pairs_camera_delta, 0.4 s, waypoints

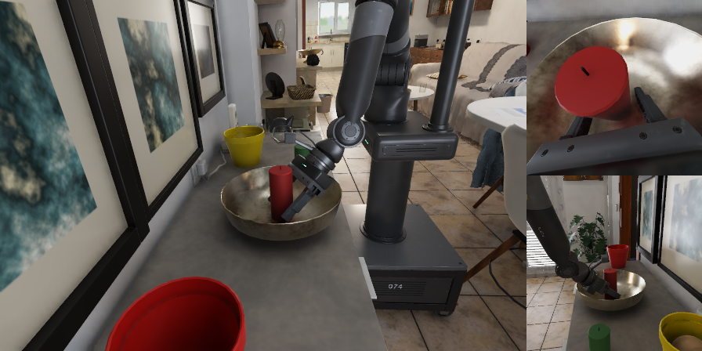R 40 71 664, -65 76 7, -35 -38 85, 71. Camera 1123, -6 -90 -43

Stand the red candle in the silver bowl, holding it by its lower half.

position x=+34 y=-46 z=-7 grip=+38
